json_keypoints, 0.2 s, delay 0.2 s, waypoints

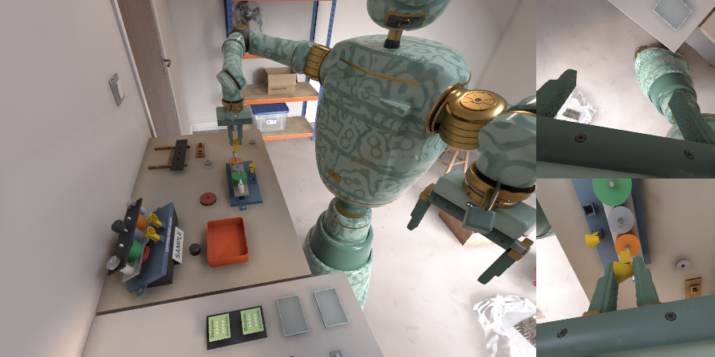R 365 -277 1060, 0 -1 -100, 93 -37 1, 19. L 301 379 1176, 0 0 -100, 0 -100 0, 110. Base. Camera 695 433 1528, -43 -65 -63, -84 54 2
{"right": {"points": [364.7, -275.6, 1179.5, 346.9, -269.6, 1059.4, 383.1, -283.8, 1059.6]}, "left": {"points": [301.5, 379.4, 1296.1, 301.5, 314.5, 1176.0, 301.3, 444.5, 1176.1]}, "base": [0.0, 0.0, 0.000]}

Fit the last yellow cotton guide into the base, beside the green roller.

{"right": {"points": [344.5, -205.5, 1165.5, 330.0, -201.1, 1045.6, 356.9, -211.5, 1045.4]}, "left": {"points": [301.1, 379.5, 1295.8, 301.1, 314.5, 1175.8, 301.0, 444.5, 1175.8]}}
